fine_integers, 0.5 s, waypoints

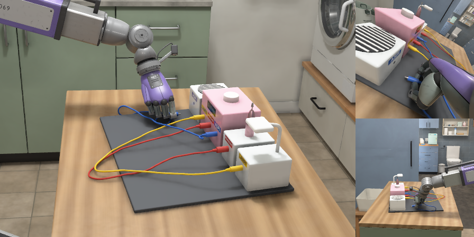R 671 -100 8, 23 8 -97, 19 -98 -4, 0, tips 17 38 103, 19 59 104, 7 32 70, -8 29 64, -17 31 56. Base. Camera 541 -1441 675, 10 89 -44, 99 -9 4
67149,-10046,788,-30448,-2810,-3702,0,1733,3818,10286,1949,5907,10431,689,3245,6959,-789,2870,6366,-1738,3064,5615,0,0,0

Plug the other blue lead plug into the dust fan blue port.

67149,-10084,827,-30437,-2783,-3684,663,1733,2882,10570,1844,6535,10523,593,3551,8593,-859,3058,7495,-1745,3246,6960,9,-14,0
